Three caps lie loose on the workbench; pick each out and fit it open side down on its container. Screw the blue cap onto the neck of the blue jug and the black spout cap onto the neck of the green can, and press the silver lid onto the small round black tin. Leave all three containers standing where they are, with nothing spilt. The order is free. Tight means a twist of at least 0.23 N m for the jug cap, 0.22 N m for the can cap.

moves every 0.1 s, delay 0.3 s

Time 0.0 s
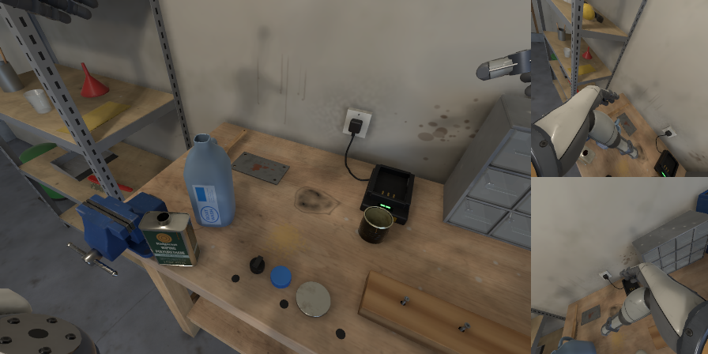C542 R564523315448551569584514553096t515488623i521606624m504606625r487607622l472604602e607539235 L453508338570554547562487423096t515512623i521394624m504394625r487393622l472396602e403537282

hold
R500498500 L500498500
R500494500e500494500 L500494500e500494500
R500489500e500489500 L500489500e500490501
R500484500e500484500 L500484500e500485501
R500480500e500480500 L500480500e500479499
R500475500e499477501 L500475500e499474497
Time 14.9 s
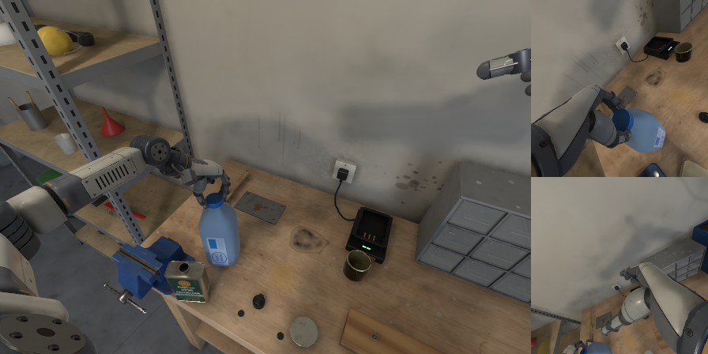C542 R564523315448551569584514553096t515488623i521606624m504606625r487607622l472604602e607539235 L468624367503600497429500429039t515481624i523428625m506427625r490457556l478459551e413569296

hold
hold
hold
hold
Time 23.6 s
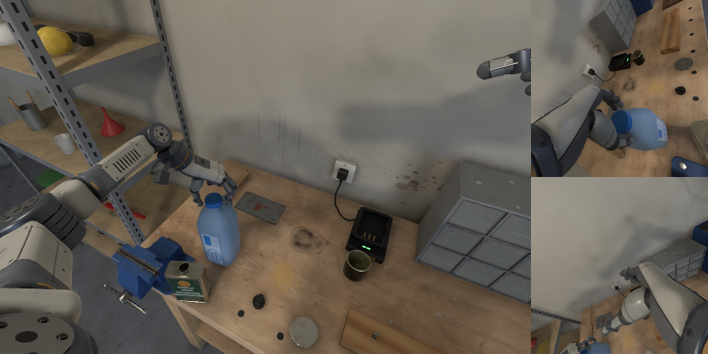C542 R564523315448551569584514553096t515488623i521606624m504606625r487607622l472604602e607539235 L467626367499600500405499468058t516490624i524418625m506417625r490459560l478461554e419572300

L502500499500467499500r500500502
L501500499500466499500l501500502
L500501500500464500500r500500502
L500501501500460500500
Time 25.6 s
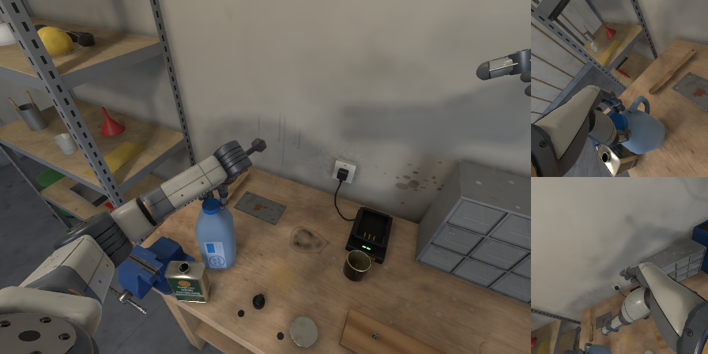C542 R564523315448551569584514553096t515488623i521606624m504606625r487607622l472604602e607539235 L468625367500600500578500437035t515480625i524432625m506429626r490459566l479461559e437585305

Li500505500
L500500501i500505500
L500501501i500505500
L500504500i500505500
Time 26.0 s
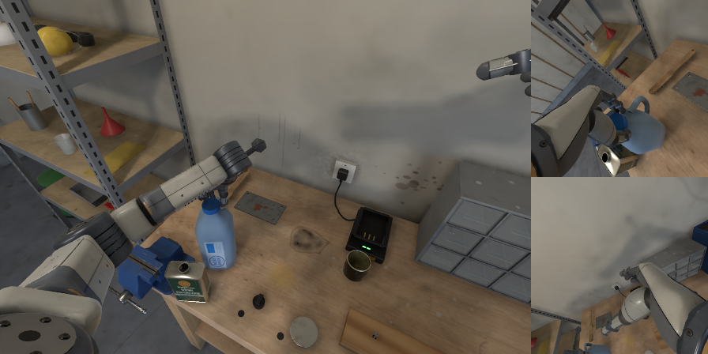C542 R564523315448551569584514553096t515488623i521606624m504606625r487607622l472604602e607539235 L468625367500600500578500437034t515481625i524437625m506427625r490459566l479461559e437585305

L500507499i500506500m500500501
L500510500i500506500
L500511500500502500500t500497500i500503500e498500499
L500507500500510500500t501484497i498506497m500507498r500500498l500500499e489496497
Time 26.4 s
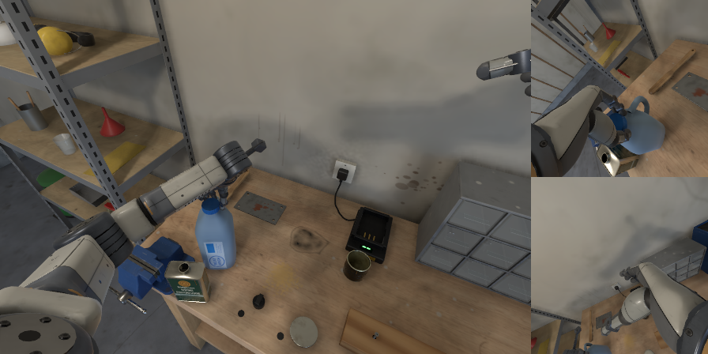C542 R564523315448551569584514553096t515488623i521606624m504606625r487607622l472604602e607539235 L467627367500600500578500437031t515481625i524443626m506427625r490459566l479461559e437586304

L500502500500521500500t501486498i499504498m500506498r500500497l500500498
L500500500500533500500t500491499l500500498
L499500499500541499500t499498500r500500498l500500498
L499500499500544499500t499500500
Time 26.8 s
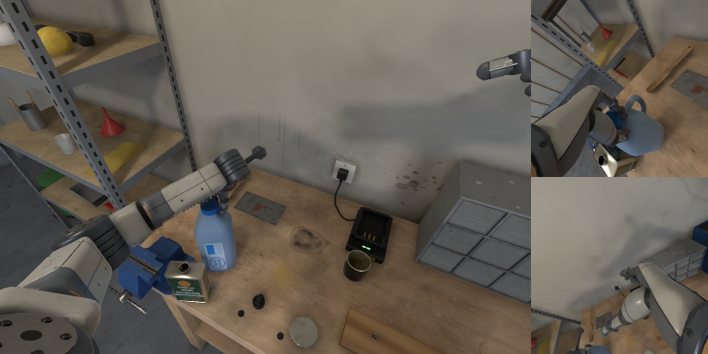C542 R564523315448551569584514553096t515488623i521606624m504606625r487607622l472604602e607539235 L468630367500600500567500426015t516471623i522451624m507431624r490459565l479461558e432584303

L500500500500546499500t500497499i500502500m500503500
L500500500500546499500t500496499i500503500r500500499
L500500500500544499500t500495499m500504500l501499499
L500500501500539499500t500494499i499503499m500504499r500499499e489478498
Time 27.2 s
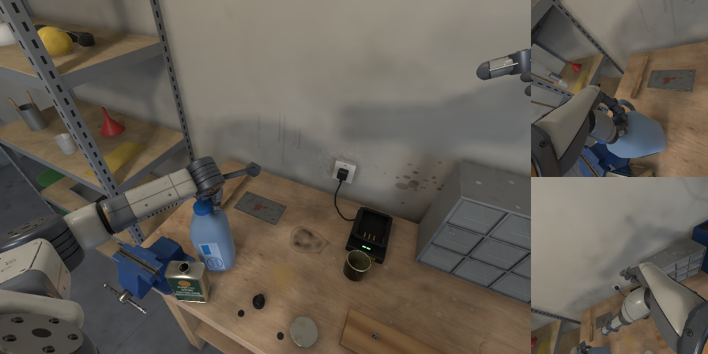C542 R564523315448551569584514553096t515488623i521606624m504606625r487607622l472604602e607539235 L468630367500600499508499400010t516468623i523452624m506434624r490460563l478461557e418576297

L499499502500534499500t500494499m500504499r500499499
L498499502501532500500t500499500i499500500m500501500r500500497l500500498
L499500501501532500500t499505502i501496501m500497502r500501500l500501500
L500500500500532500500t499501502i501497501m500501502r500501505l500501504
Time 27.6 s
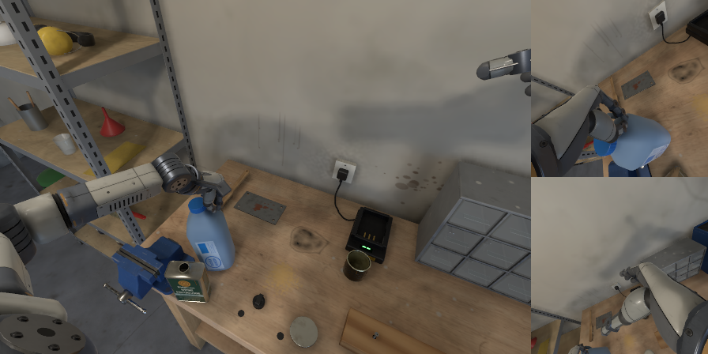C542 R564523315448551569584514553096t515488623i521606624m504606625r487607622l472604602e607539235 L468630367500600499450499413002t516463622i523453624m506439623r490459562l479460556e413567296

L500500500500534500500
L500500500500539500500t500496500m500504500
L501500500500540499500t500495500m500505500
L501500500500535499500m500505500
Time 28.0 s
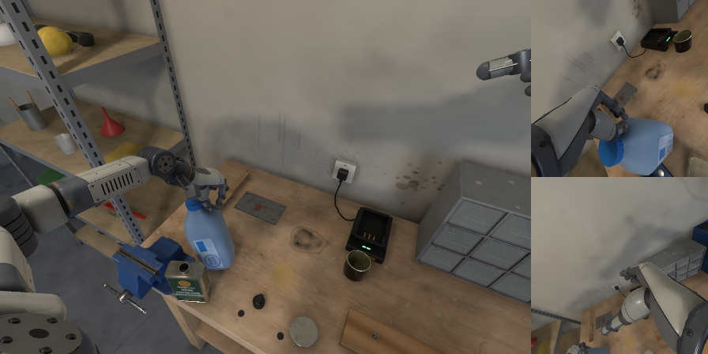C542 R564523315448551569584514553096t515488623i521606624m504606625r487607622l472604602e607539235 L467630367499600499419499441006t515465624i524450625m506438625r490460564l479461557e416570298

L501499500501524500500t500497500m500505500
L500495500501512500500t500496500m500505500
L499492500t500510500i500488500m500492500
L499492500t500523500i500478500m500484499
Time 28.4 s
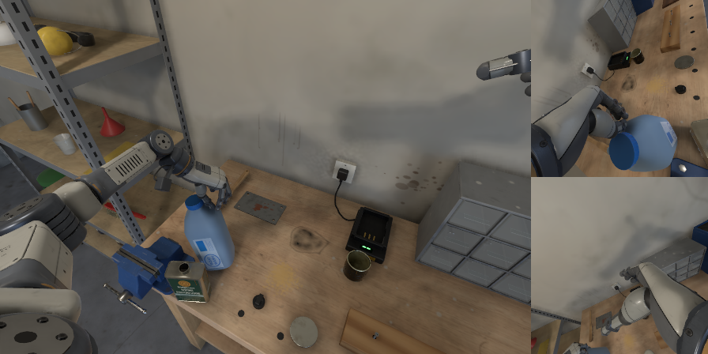C542 R564523315448551569584514553096t515488623i521606624m504606625r487607622l472604602e607539235 L468630367500600500400500490000t515460624i524449625m506444625r490460566l479461559e427574306

L500495500t500527500i500475500m500478500
L500496500t500520500i499483500m500481500
L500497500500497501500i500488500m500487501
L499498500500488500500m500493500
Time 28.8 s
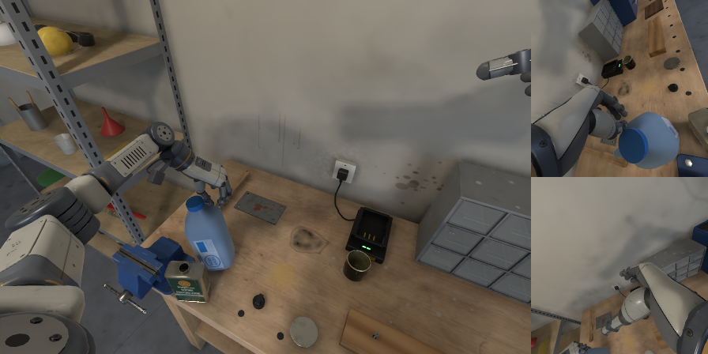C542 R564523315448551569584514553096t515488623i521606624m504606625r487607622l472604602e607539235 L468627367500600500400500497024t515473625i524434626m507435625r490460566l479461559e427573306

L499500500500477500500t500502500
L499500500500467500500
L500500500500462500500
L501500499500462500500
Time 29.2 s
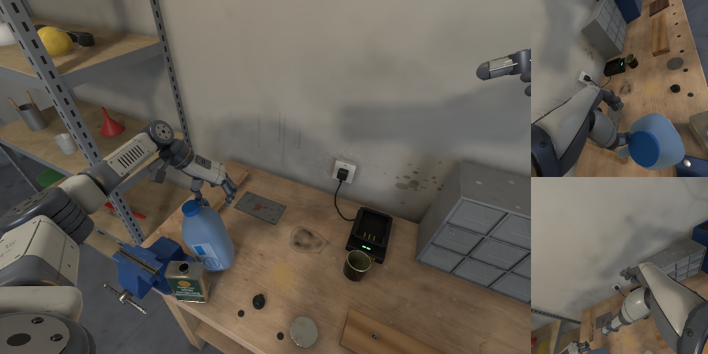C542 R564523315448551569584514553096t515488623i521606624m504606625r487607622l472604602e607539235 L467626367500600500401500484054t515488625i524419626m507418625r490460566l479461559e422572303

L501500499500465500500
L501500499499466499500
L501500499499466499500e497504495
L501501499500464500500e502517495
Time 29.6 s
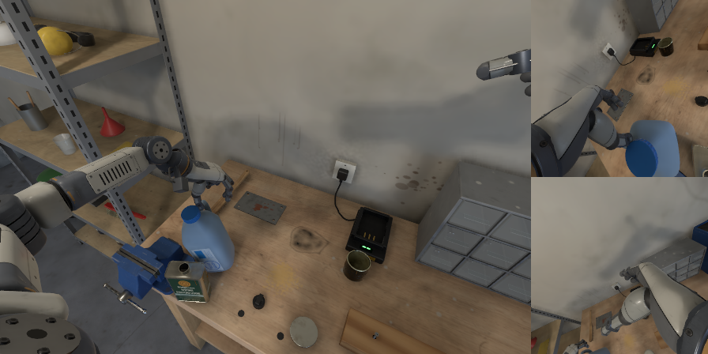C542 R564523315448551569584514553096t515488623i521606624m504606625r487607622l472604602e607539235 L467626367499600500428499431056t515489625i524418626m507418625r490460566l479461559e413566296

L500500501500460500500
L499499502501462500500
L500499502501469500500
L500500501500480500500
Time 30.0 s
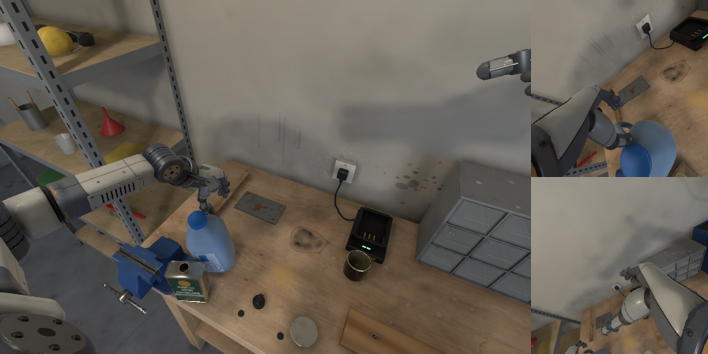C542 R564523315448551569584514553096t515488623i521606624m504606625r487607622l472604602e607539235 L468626367500600499475499403056t515489625i524418626m507418625r490460566l479461559e414571295

L500500500500492500500
hold
hold
hold
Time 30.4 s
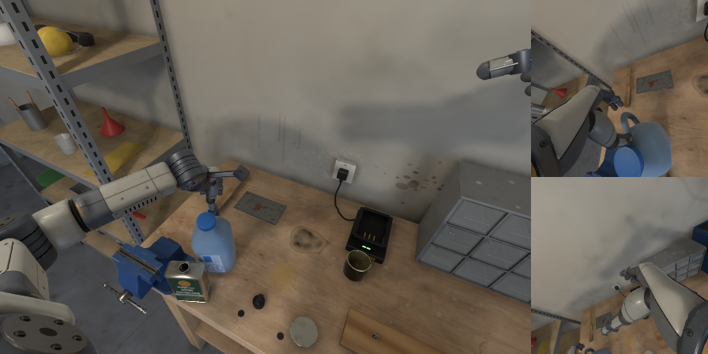C542 R564523315448551569584514553096t515488623i521606624m504606625r487607622l472604602e607539235 L467626367500600500506500400056t515489625i524418626m507418625r490460566l479461559e417576296

Lt500494500i500505500m500505500
hold
Li500505500m500505500
Lt500496500i500506500m500505500
Lt500496500i500506500m500505500
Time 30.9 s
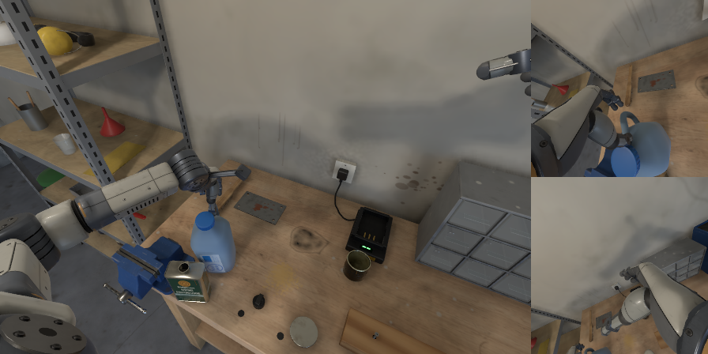C542 R564523315448551569584514553096t515488623i521606624m504606625r487607622l472604602e607539235 L468626367500600500506500400050t515486625i524421626m507420625r490460566l479461559e417576296

Lt500496500i500506500m500505500
Lt500496500i500506500m500505500
Lt500495500i500506500m500505500
Lt500495500i500507500m500505500
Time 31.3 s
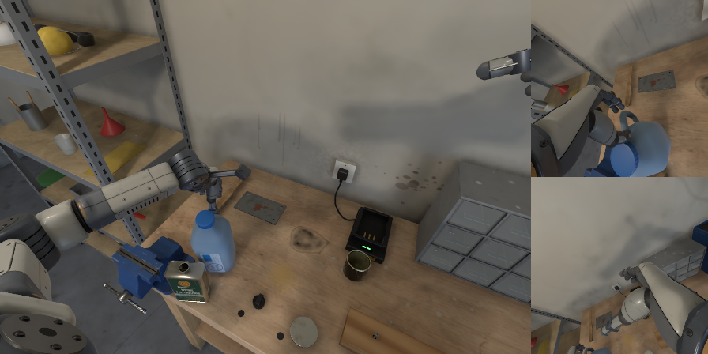C542 R564523315448551569584514553096t515488623i521606624m504606625r487607622l472604602e607539235 L468626367500600500506500400038t515480625i524428626m507427625r490460566l479461559e417576296

Lt500495500i500507500m500505500
Lt500495500i500507500m500505500
Lt500495500i500507500m500505500
Lt500495500i500507500m500505500
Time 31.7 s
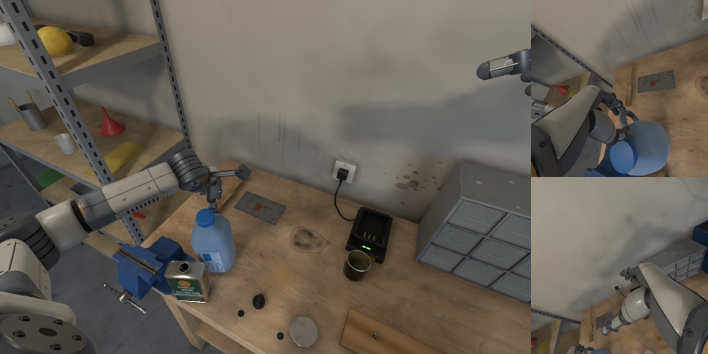C542 R564523315448551569584514553096t515488623i521606624m504606625r487607622l472604602e607539235 L468626367500600500506500400024t515474625i524437626m506434625r490460566l479461559e417576296

Lt499495500i500507500m500505500
Lt499495500i500507499m500505500
Lt500495500m500505500
Lt500495500m500505500
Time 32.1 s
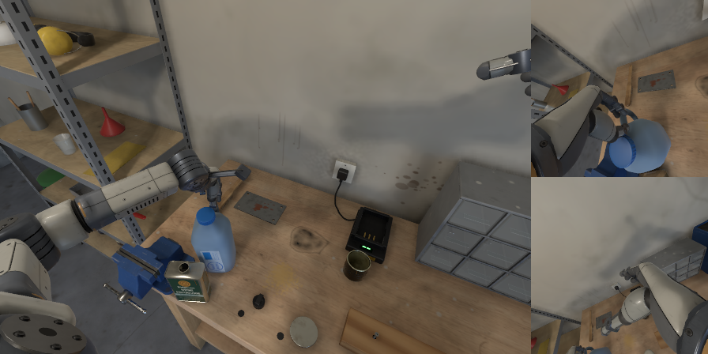C542 R564523315448551569584514553096t515488623i521606624m504606625r487607622l472604602e607539235 L468626367500600500506500400012t516468625i524444626m506439625r490460566l479461559e417576296

Lt500495500m500505500
Lt500495500m500505500
Lt500496499i499501500m500502499
Lt501486495i498506498m499506497r500500498l500500499
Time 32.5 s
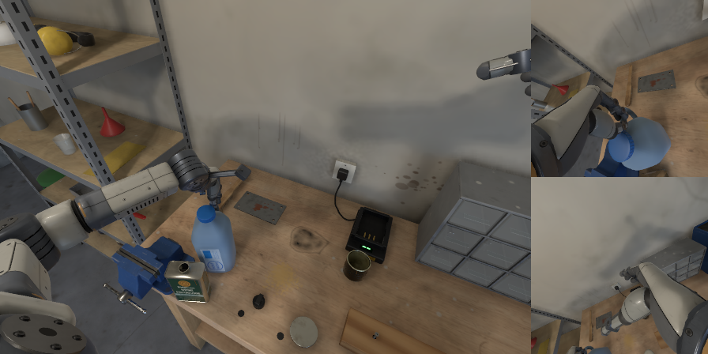C542 R564523315448551569584514553096t515488623i521606624m504606625r487607622l472604602e607539235 L468626367500600500506500400000t515461625i524450625m507446626r490460566l479461559e417576296

Lt503476489i496512495m499511494r500500497l501500497
L500502500t502484493i498508496m499508496r500500497
L500507500t501494498i499504499m499502499r500500497l501499497
L500511500t500500499i500501499m499500500r500500497l501499498
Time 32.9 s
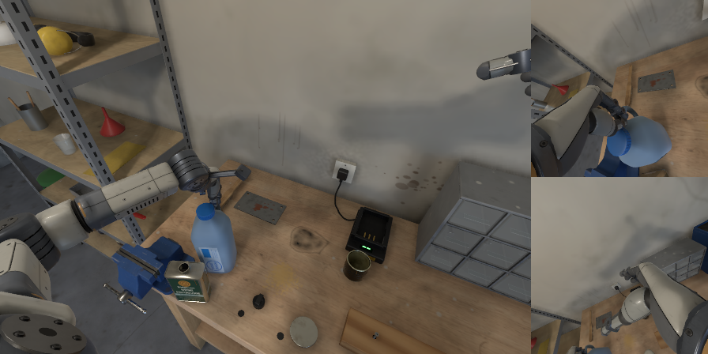C542 R564523315448551569584514553096t515488623i521606624m504606625r487607622l472604602e607539235 L468626367500600500506500400000t515457624i524450625m506449625r490460565l478461559e417576296

L500514500r500500497l500500498
L500511500500504500500r500499498l500499498
L499506500500511500500t501497499l500500499
L499501500500519500500t501492498i500501499m500502499l500500501
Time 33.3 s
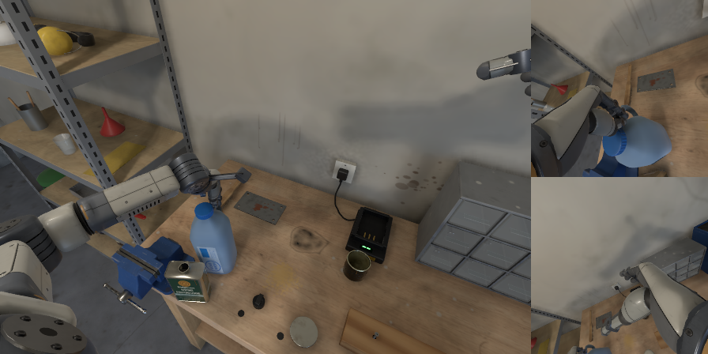C542 R564523315448551569584514553096t515488623i521606624m504606625r487607622l472604602e607539235 L468629367500600500506500400000t515458624i524451625m506449625r490460561l479460555e418578296

L499500499500524500500t502484494i499505497m499505497l500500501
L500500500500524500500t502484494i498505497m499506497r500499498l500499499
L500499501500521499500t503482493i497506497m500507496l500499498
L500499501501515499500t504479491i497507496m500508495r500499498l500499498
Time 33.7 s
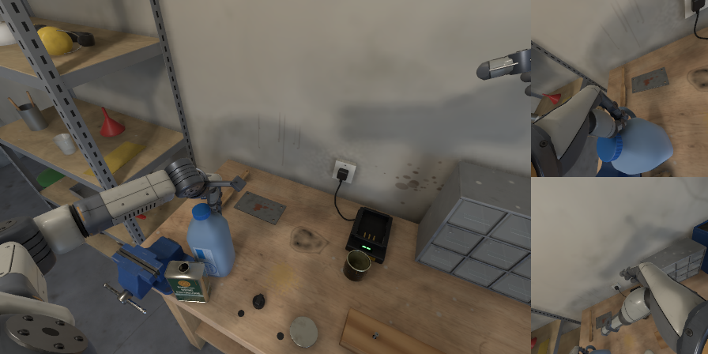C542 R564523315448551569584514553096t515488623i521606624m504606625r487607622l472604602e607539235 L468632367500600500485500401000t514459624i523452625m506450624r490459560l479460554e415574295

Lt504476489i497509495m500509495r499499498l500499498
Lt505473487i497511494m499511494
L500500500t505471485i497512493m498512493r500499498
Lt504478490i498508496m499508495r500499498l500499498
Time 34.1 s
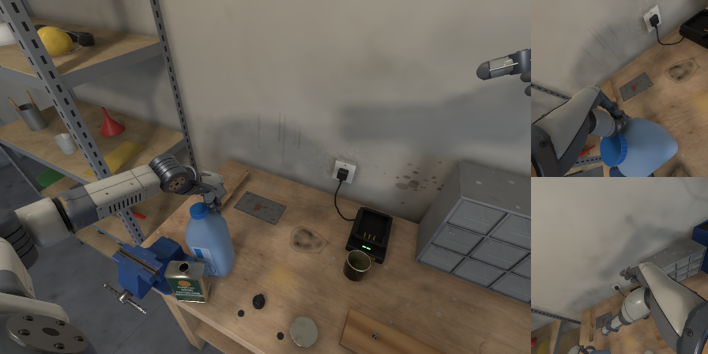C542 R564523315448551569584514553096t515488623i521606624m504606625r487607622l472604602e607539235 L468631367500600500459500409000t514457623i522453624m507451624r490458557l478458552e413571294

Lt502489495i498501499m501504498r500499498
Lt501500499i499498500m500501500r500499498l500499498
Lt501504501i500498501m499500501r500499500l500501500
Li501498501m500500501r500501502l501502502
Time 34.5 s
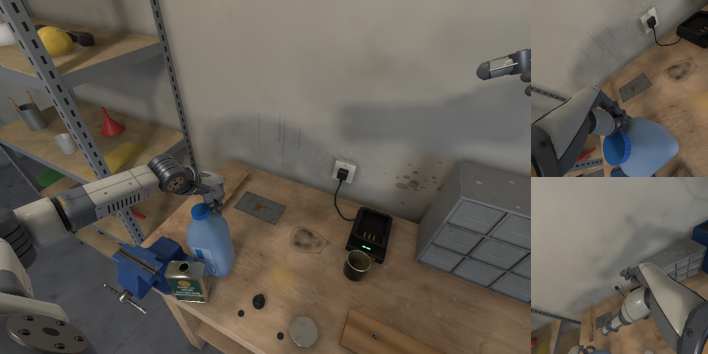C542 R564523315448551569584514553096t515488623i521606624m504606625r487607622l472604602e607539235 L467631367500600500459500409000t515452622i524453624m506449624r490457555l478457550e413571294

L501499499t500503500r500502504l501502504
L502498499r500502504
L502498500r500501503l501501503
L503498500m500499500
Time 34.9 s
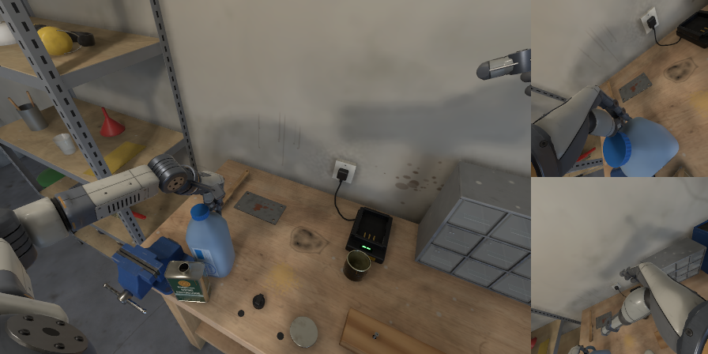C542 R564523315448551569584514553096t515488623i521606624m504606625r487607622l472604602e607539235 L468631367500600500459500409000t514455622i525451625m505449626r490457556l478459551e413571294

L503497500r500500501
L503496500
L503496500
L503496500t500500501i499501500m500501500
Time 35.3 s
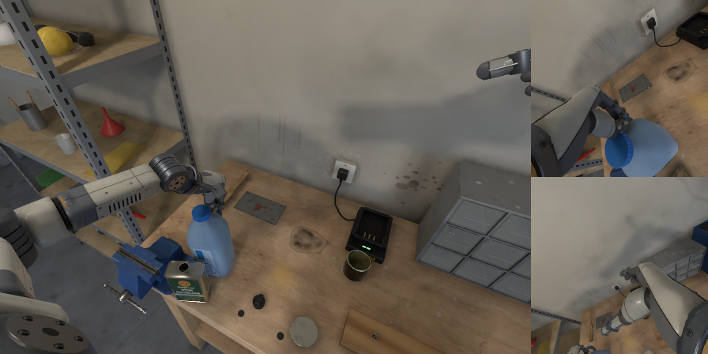C542 R564523315448551569584514553096t515488623i521606624m504606625r487607622l472604602e607539235 L469630367500600500459500409000t515457622i525450626m505449625r490459560l479460554e414571295

L503494500
L503491501t500499500
L502487501t499500500i501500500m500500499r500500501
L501485500t499509502i501491502m500491501r500500502l500500502
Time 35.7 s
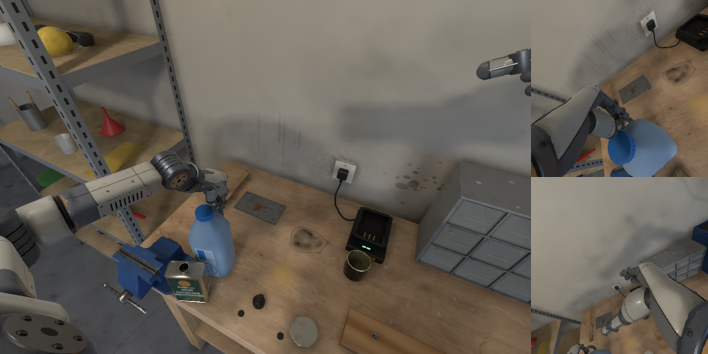C542 R564523315448551569584514553096t515488623i521606624m504606625r487607622l472604602e607539235 L470629367500600500459500409000t515457622i525450626m505449626r490459560l479460554e414571295

L499482499t499526502i502477502m501475501r500500503l500501504
L497482496t500534501i502467501m501473501r500499503l500501504
L494484493499497500500i499474498m501476499r500500502
L493489489499489500500r500500502l500500502
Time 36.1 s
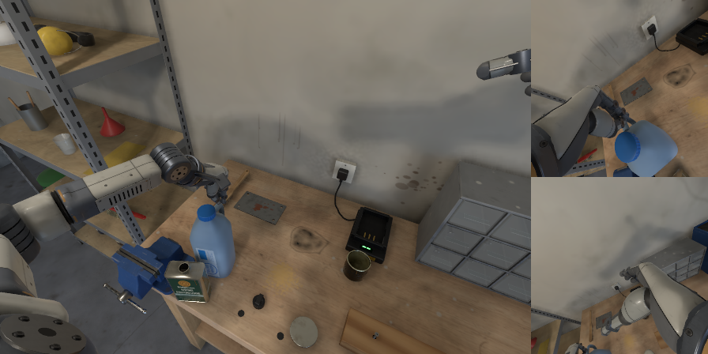C542 R564523315448551569584514553096t515488623i521606624m504606625r487607622l472604602e607539235 L471623367500600500459500409001t514461624i525446627m505444626r490459561l479460556e413569295

L492493488500482500500t501505500i497495498
L490496487500477501500r500501501
L490498487500476501500r500501501
L492499490500480500500
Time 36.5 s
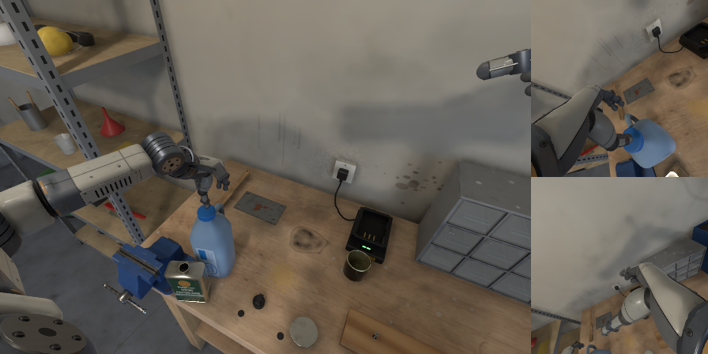C542 R564523315448551569584514553096t515488623i521606624m504606625r487607622l472604602e607539235 L468617363500600500469500405060t514491624i525416626m506416626r490458564l478461559e410563293

L495499494500486500500
L497500496499493500500
L500500498
L500500500
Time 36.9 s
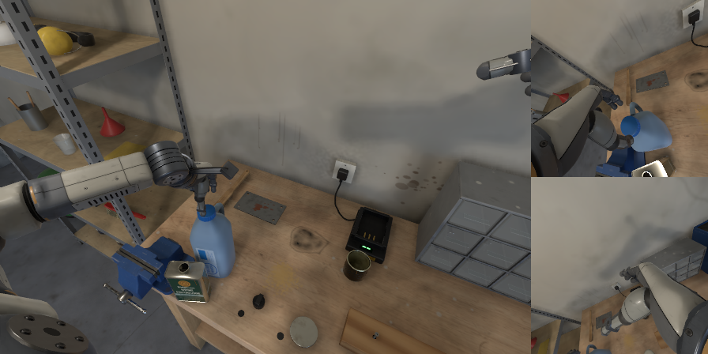C542 R564523315448551569584514553096t515488623i521606624m504606625r487607622l472604602e607539235 L464615359500600501500501400062t515492624i524415625m506415625r490459566l478461560e409563293

L500500501500500500500
hold
L500500500
hold
hold
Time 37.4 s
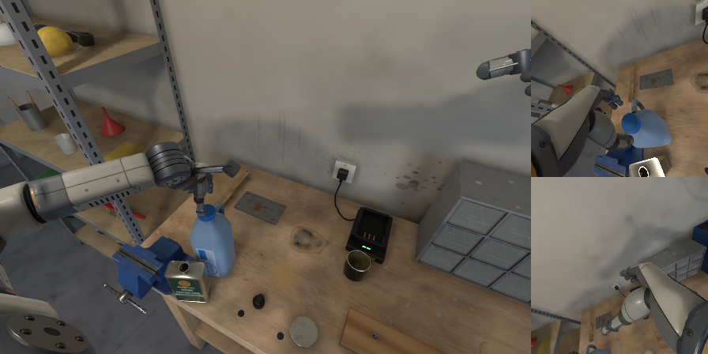C542 R564523315448551569584514553096t515488623i521606624m504606625r487607622l472604602e607539235 L464615358500600500504500400062t515492624i524415625m506415625r490459566l478461560e409563293

hold
L500501500500496500500
L500503500500491500500
L501505499500485500500
L500506499500480500500
L500506499500477501500
L500506500500477501500
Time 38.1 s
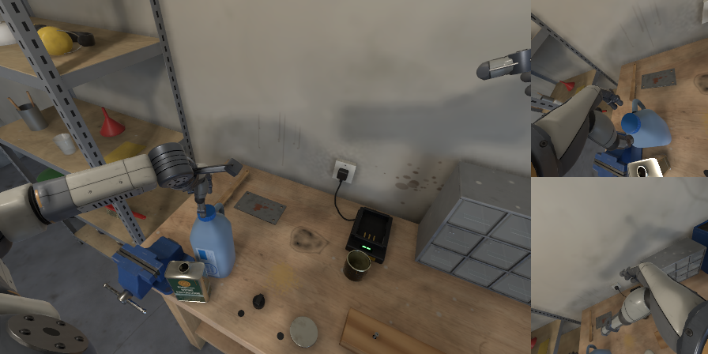C542 R564523315448551569584514553096t515488623i521606624m504606625r487607622l472604602e607539235 L464617358500600500517500401062t515492624i524415625m506415625r490459566l478461560e411567294

L500506500500478500500
L499506499500478500500
L500507499500479501500
L500508499500482501500
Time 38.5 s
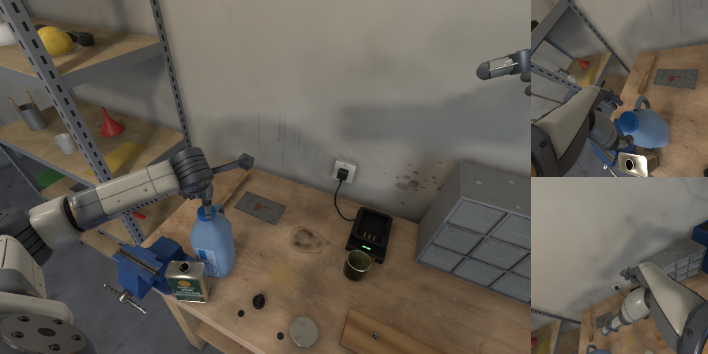C542 R564523315448551569584514553096t515488623i521606624m504606625r487607622l472604602e607539235 L464619358500600500549500413062t515492624i524415625m506415625r490459566l478461560e419576297

L500508500500487500500
L500508500500492500500
L500507500500495500500
L500505500500497500500t500495500i500505500m500505500
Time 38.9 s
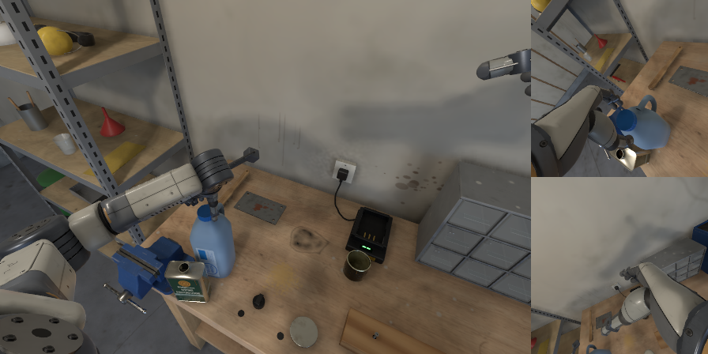C542 R564523315448551569584514553096t515488623i521606624m504606625r487607622l472604602e607539235 L464622357500600500570500428062t515492624i524415625m506415625r490459566l478461560e426582300

L500503500
Lt500495500i500505500m500505500
Lt500496500i500505500m500505500
Lt500496500i500505500m500505500
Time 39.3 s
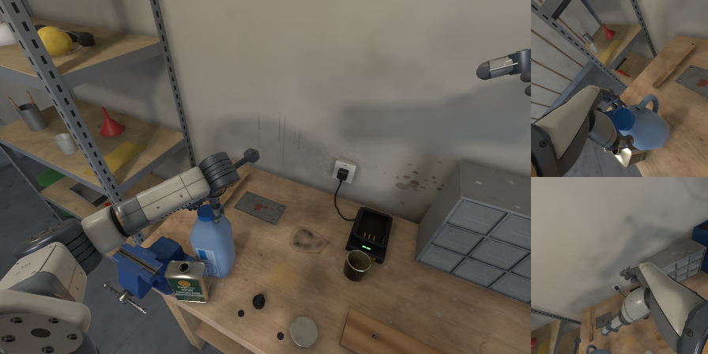C542 R564523315448551569584514553096t515488623i521606624m504606625r487607622l472604602e607539235 L464625357500600500575500433058t515490624i524418625m506417626r490459566l478461560e427584300

Lt500496500i500505500m500505500
Lt500496500i500505500m500505500
Lt500496500i500505500m500505500
Lt499500500i500501500m500506500
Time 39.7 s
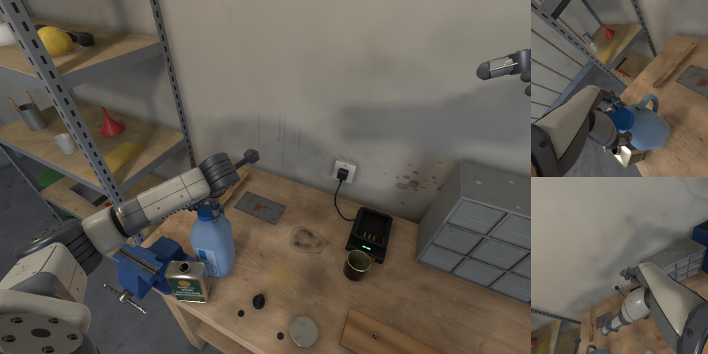C542 R564523315448551569584514553096t515488623i521606624m504606625r487607622l472604602e607539235 L464625357500600500574500433045t515484624i524424625m506424626r490459566l478461560e427584300

Lt500494499i500503499m500503499
Lt501481496i499509498m500507497r500500498l501500498
Lt503469492i498514497m500512495r500500497
Lt503467490i498516496m500515494l501500497
